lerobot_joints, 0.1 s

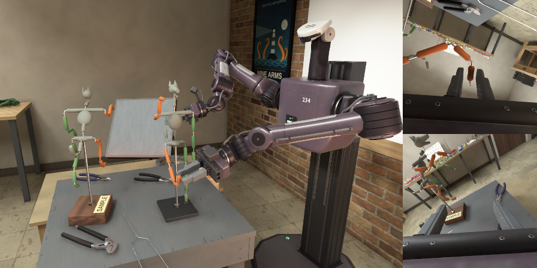R joints 137 45 -133 125 -56 -52 -167, 604 -231 1018, 95 -19 -26, -28 -88 -39, 80. L joints 103 40 -114 102 -18 -54 -40, 707 132 945, 97 0 -25, -8 96 -28, 21. Torso joints 581. Base. Camera 1003 791 1281, -45 -85 -28, -88 47 0
{"right_j1.pos": 137.4, "right_j2.pos": 45.0, "right_j3.pos": -132.6, "right_j4.pos": 124.5, "right_j5.pos": -56.3, "right_j6.pos": -51.8, "right_j7.pos": -167.0, "right_grip.pos": 73, "left_j1.pos": 102.6, "left_j2.pos": 40.1, "left_j3.pos": -114.1, "left_j4.pos": 101.6, "left_j5.pos": -18.0, "left_j6.pos": -54.3, "left_j7.pos": -39.5, "left_grip.pos": 19, "t1.pos": 581.4, "forward.pos": 0.0, "left.pos": 0.0, "turn_left.pos": 0.0}

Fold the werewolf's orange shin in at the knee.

{"right_j1.pos": 137.3, "right_j2.pos": 45.0, "right_j3.pos": -132.6, "right_j4.pos": 124.4, "right_j5.pos": -56.1, "right_j6.pos": -51.8, "right_j7.pos": -167.0, "right_grip.pos": 73, "left_j1.pos": 100.0, "left_j2.pos": 42.5, "left_j3.pos": -108.5, "left_j4.pos": 104.0, "left_j5.pos": -22.4, "left_j6.pos": -53.1, "left_j7.pos": -30.0, "left_grip.pos": 19, "t1.pos": 581.8, "forward.pos": 0.0, "left.pos": 0.0, "turn_left.pos": 0.0}
